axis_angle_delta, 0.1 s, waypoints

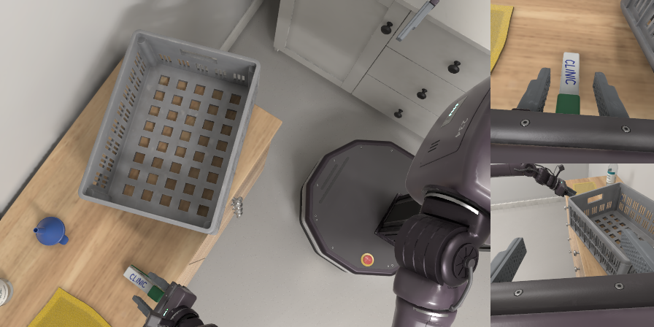R 360 -71 1187, 13 94 -32, 99 -12 3, 110. L 463 588 876, 80 0 -60, 1 -100 0, 49. Camera 337 385 1876, 10 -15 -98, -84 -55 1

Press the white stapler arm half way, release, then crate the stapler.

right position: -0.1 0.0 0.0; rotation: 0.73 -0.66 0.19 0.1
left position: 0.8 0.0 -1.0; rotation: 0.67 -0.19 -0.72 0.4; gripper: 6.0
